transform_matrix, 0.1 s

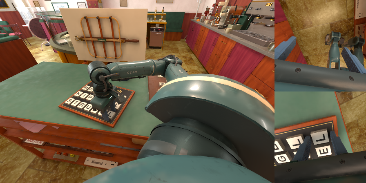R 347 -240 35, 0 0 -100, -24 97 0, 46. L 310 349 191, 0 0 -100, 0 -100 0, 110. Base. Head -55 40. Camera 78 -70 410, 44 -63 -64, -82 -57 0
right matrix: -0.971 -0.240 -0.004 0.347 -0.240 0.971 0.002 -0.240 0.003 0.003 -1.000 0.035; gripper: 0.046
left matrix: 1.000 0.002 0.001 0.310 0.002 -1.000 0.001 0.349 0.001 -0.001 -1.000 0.191; gripper: 0.110
base: 0.000 0.000 0.000
head: -0.961 0.698

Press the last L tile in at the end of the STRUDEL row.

right matrix: -0.971 -0.240 -0.003 0.348 -0.240 0.971 0.002 -0.240 0.002 0.003 -1.000 0.053
left matrix: 1.000 0.002 0.000 0.309 0.002 -1.000 0.000 0.349 0.000 0.000 -1.000 0.190
